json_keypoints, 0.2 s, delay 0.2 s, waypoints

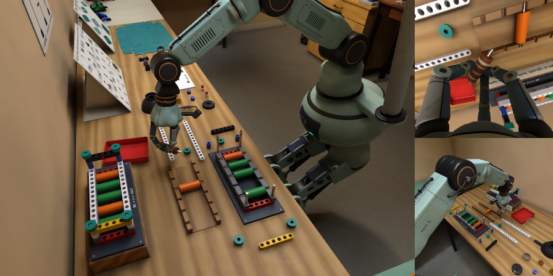R 613 137 84, 11 15 -98, 62 76 18, 13, tips 0 -27 147, 3 6 145, -8 6 144. Base. Camera 647 838 683, -17 -75 -64, -97 25 -3
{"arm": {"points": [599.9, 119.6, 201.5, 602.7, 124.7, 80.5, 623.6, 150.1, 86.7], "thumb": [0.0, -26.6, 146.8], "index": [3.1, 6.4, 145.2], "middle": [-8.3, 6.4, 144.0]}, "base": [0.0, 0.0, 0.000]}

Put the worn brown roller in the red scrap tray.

{"arm": {"points": [674.1, 57.0, 189.5, 692.0, 68.6, 71.0, 708.2, 79.1, 76.2], "thumb": [0.0, -9.0, 139.5], "index": [-12.2, -6.6, 132.6], "middle": [4.4, -2.8, 135.3]}, "base": [0.1, -0.5, 0.000]}
